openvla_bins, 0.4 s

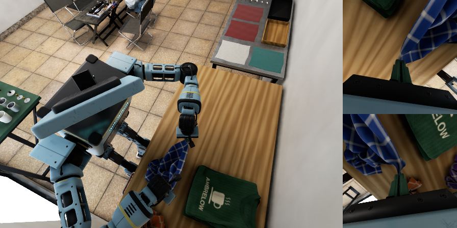R -29 387 829, 9 53 84, 74 53 -41, 2. L 91 144 970, 9 51 85, -100 3 9, 2. Base. Camera 1852, -5 -51 -86

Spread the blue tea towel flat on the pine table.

124 86 79 115 123 91 0 125 81 80 127 161 151 1 128 128 128
